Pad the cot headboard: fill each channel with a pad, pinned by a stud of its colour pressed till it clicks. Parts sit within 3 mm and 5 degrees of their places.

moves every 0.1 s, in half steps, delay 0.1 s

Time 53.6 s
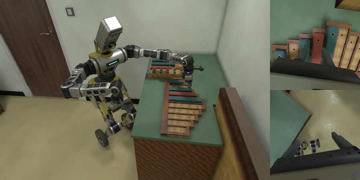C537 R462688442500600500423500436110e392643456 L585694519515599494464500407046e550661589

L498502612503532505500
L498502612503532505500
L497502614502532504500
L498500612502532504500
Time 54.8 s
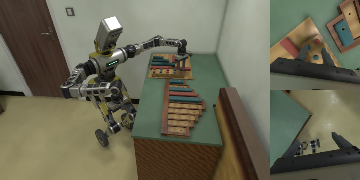C537 R462688442500600500423500436110e392643456 L584694590504600494412501452046e534651649

L499500611503530503500
L499500611504532501500
L499500611504532501500e455480535
L498500612504532501500e455486533
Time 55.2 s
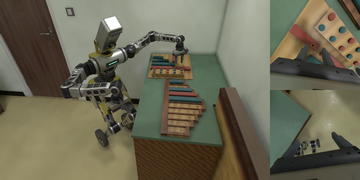C537 R462688442500600500423500436110e392643456 L583694614502600495404500473046e523644659

L499500611504532501500e460488527
L499500611504532501500e464488522
L500500609504530501500e470490517
L500504604504528501500e473492514
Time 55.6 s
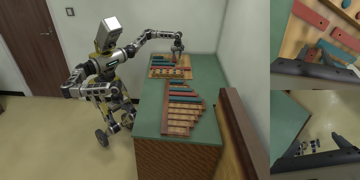C537 R462688442500600500423500436110e392643456 L583694637500600498400500496046e515642664

L499510592503526500500e481496510
L498518574503520500500e485502508
L499524554503512500500
L500526531503506500500
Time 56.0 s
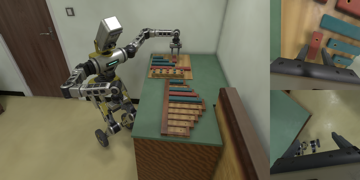C537 R462688442500600500423500436110e392643456 L583697655500600499401500512046e512642666

L500524516
L501514506
L502506501
hold
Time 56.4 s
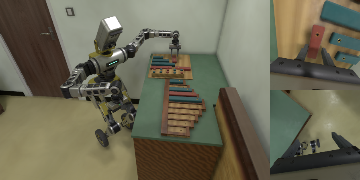C537 R462688442500600500423500436110e392643456 L583701659500600500401500514046e512642666

hold
hold
L500514497498498499511
L498528496
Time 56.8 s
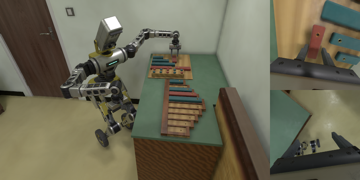C537 R462688442500600500423500436110e392643456 L583702658500600500401500514055e512642666

L498534499
L500532500
L500526500
L500516500
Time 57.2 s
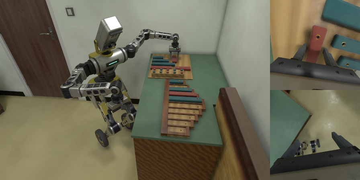C537 R462688442500600500423500436110e392643456 L583709658500600500401500513057e512643666

L500508500
hold
hold
hold
L500500500500500500460
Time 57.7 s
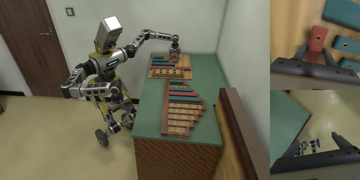C537 R462688442500600500423500436110e392643456 L583710658500600500401500513057e512643666

L500500500500500500460
L500500500500500500460
L500500500500500500490
L500494500500500500490
L500482500500500500490
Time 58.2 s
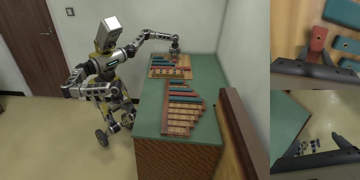C537 R462688442500600500423500436110e392643456 L583710658500600500401500513043e512643666

L500468500
L500454500
L499444486500496500500e497494500
L496438461500490500500e501494498
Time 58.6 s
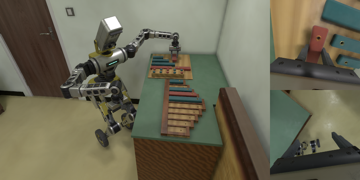C537 R462688442500600500423500436110e392643456 L583702658501600500401501513043e511642666

L493450430500478500500e503494497
L490472406502466501500e515496492
L487490390499460502500
L488498386499458502500
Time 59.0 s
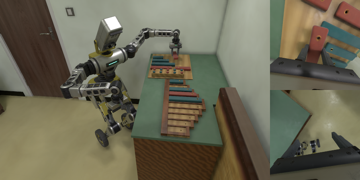C537 R462688442500600500423500436110e392643456 L581693642500600501400501494043e513641664

L488500386499456502500
L488500386500456500500
L488500386500456500500
L488500386498454499500
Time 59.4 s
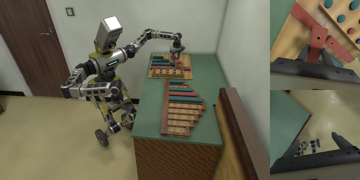C537 R462688442500600500423500436110e392643456 L579693618500600501407500463043e522643659

L489500387498454499500
L489500387500456500500
L488500386499456502500
L488500386499456502500
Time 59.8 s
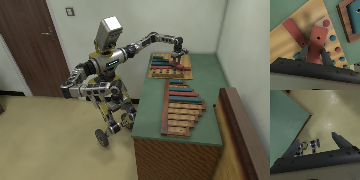C537 R462688442500600500423500436110e392643456 L576693593500600500424500435043e534651648

L489500387500456500500
L489500387500456500500e553540411
L488500386498456499500
L488498386498456499500
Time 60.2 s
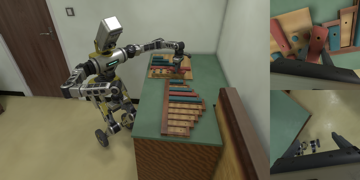C537 R462688442500600500423500436110e392643456 L574693569500600500448500414043e546660629

L488506392500456500500e529518405
L489514400500460500500e520506416
L491524417500470500500
L494534441498482499500
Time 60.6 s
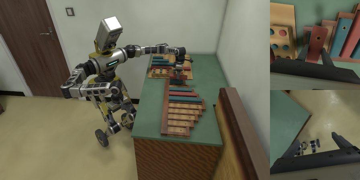C537 R462688442500600500423500436110e392643456 L571695547500600500476500403043e550662611

L497540466498490499500
L498532483
L499520494500500500500
L498510499
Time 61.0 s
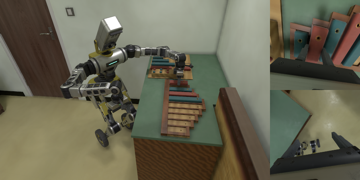C537 R462688442500600500423500436110e392643456 L571702540500600500482500402043e550665607

L500504500
hold
hold
hold
L500508500499498494500
